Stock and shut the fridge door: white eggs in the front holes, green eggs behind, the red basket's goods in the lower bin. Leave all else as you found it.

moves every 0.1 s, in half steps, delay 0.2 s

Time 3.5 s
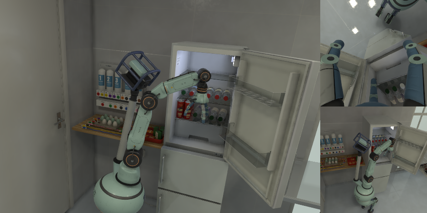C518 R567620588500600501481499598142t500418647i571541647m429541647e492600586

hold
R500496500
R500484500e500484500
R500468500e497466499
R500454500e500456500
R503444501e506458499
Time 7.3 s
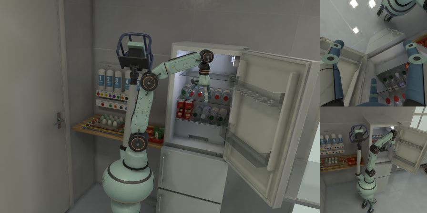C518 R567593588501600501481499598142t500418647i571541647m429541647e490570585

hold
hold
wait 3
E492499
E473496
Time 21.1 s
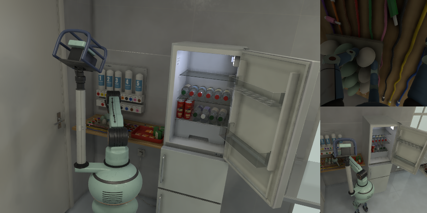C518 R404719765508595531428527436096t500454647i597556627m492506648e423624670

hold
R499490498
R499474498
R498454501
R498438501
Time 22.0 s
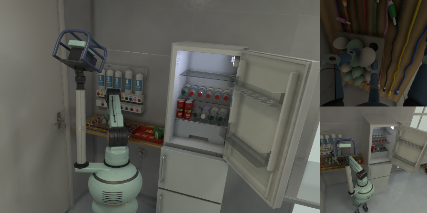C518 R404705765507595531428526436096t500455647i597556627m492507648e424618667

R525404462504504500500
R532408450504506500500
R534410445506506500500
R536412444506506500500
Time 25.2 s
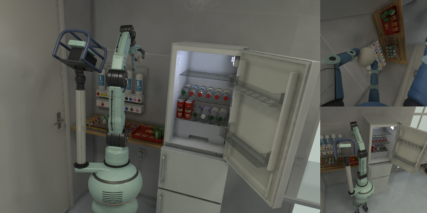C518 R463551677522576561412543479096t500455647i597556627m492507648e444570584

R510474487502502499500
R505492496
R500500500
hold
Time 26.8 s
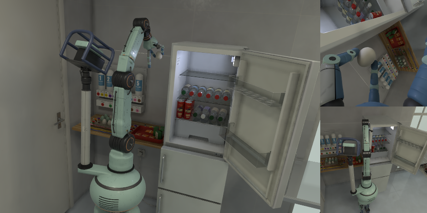C518 R498541647539575554410543505096t500455647i597556627m492507648e455570575

B465477420
B465478421
B467479426
B469479430
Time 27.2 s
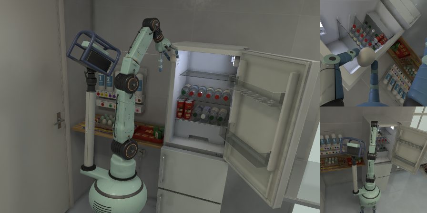C518 R521541617550575543414543527096t500455647i597556627m492507648e461570558

B472481435
B475483443
B479485452
B483488461
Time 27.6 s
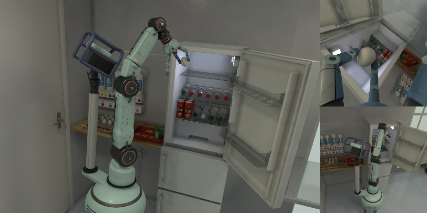C518 R534541587559575532421543544096t500455647i597556627m492507648e463570542

B488491471
B493494482
B497498493
B502498497
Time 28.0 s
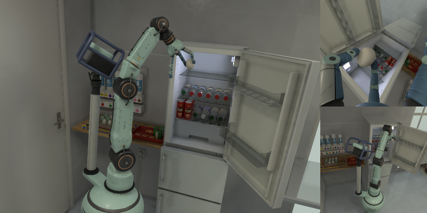C518 R538541568562575524427543554096t500455647i597556627m492507648e463570532

B506493495
B511487490
B515482485
B519478481
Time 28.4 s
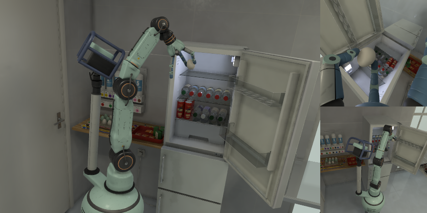C518 R539541567563574523429543555096t500455647i597556627m492507648e464570531

B522474477
B525471475
B528467472
B530465470
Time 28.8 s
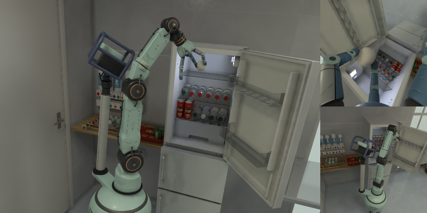C518 R554541561564574519432543559096t500455647i597556627m492507648e476570530

B531463469
B532462468
B532462468
B532462468
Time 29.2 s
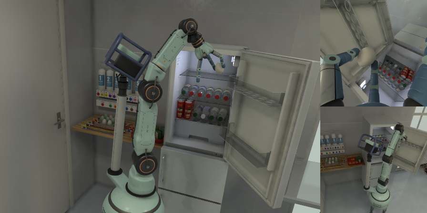C518 R576541551565575514437543565096t500455647i597556627m492507648e496570527

B531463468
B530465470
B528468473
B525472475
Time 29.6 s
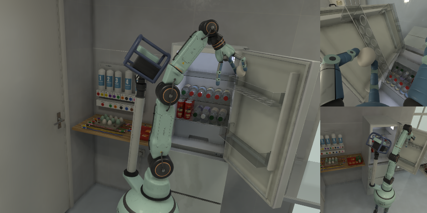C518 R599541537566575507444543571096t500455647i597556627m492507648e517570521

B522475478
B518479482
B514483486
B510488489
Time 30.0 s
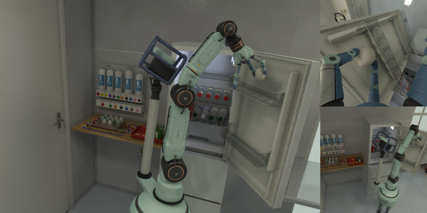C518 R616541525567575502449543575096t500455647i597556627m492507648e533570516

B506493494
hold
hold
hold
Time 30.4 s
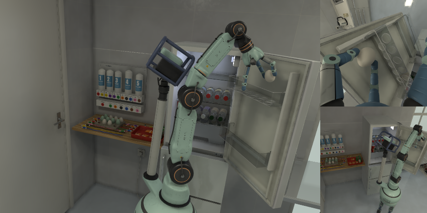C518 R624541519567575500452543576096t500455647i597556627m492507648e539570512

hold
hold
hold
hold
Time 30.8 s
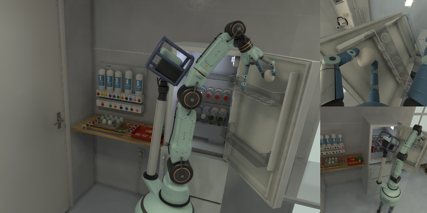C518 R623541519567575500452543576096t500455647i597556627m492507648e539570513

hold
R520514506498498508500
R538530511496496514500
R540544511496496520500
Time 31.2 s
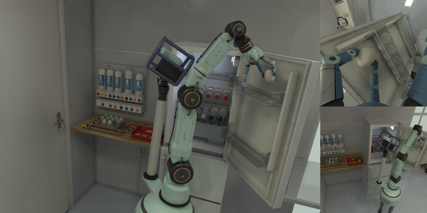C518 R623541519567575500452543576096t500455647i597556627m492507648e539570513

R522548506494496522500
R504546502494498522500
R496544500494500520500
R498538498496500516500
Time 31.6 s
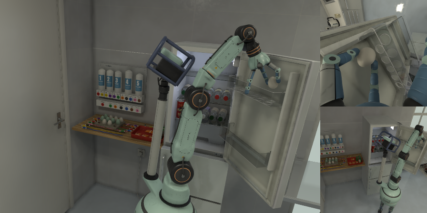C518 R630551521554584499443538573096t500455647i597556627m492507648e548570514

R498534498496500514500
R498528498496500512500
R496524498498500510500
R496522496498500508500
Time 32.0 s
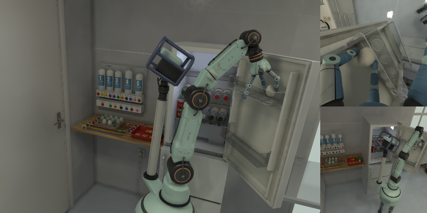C518 R629558521545589496439534572096t500455647i597556627m492507648e548570514

R498520496498500508500
R498516498498500506500
R498516498498500506500
R498514498
